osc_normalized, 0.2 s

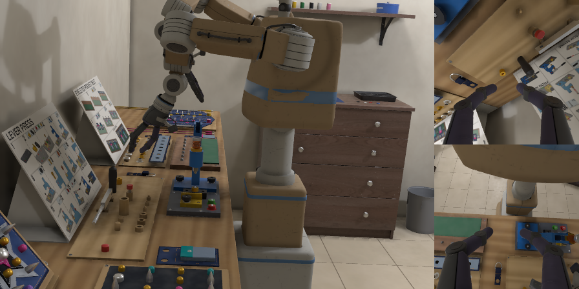R 256 -81 280, -51 -2 -86, -1 100 -1, 47, tips 0 -33 146, 0 32 146. L 441 44 128, 46 -7 -88, 53 82 22, 34, tips 0 26 146, 0 -25 147. Base. Camera 251 1678 562, -3 -97 -24, -100 2 5

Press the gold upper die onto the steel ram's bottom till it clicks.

[0.000, 0.000, 0.000, 0.000, 0.000, 0.000, 0.24, 0.000, 0.000, 0.000, 0.000, 0.000, 0.000, 0.194, -0.095, -0.228, -0.223, -0.107, 0.303, 0.46, 0.000, 0.000, 0.000, 0.000, 0.000, 0.000, 0.000, 0.000, 0.000]
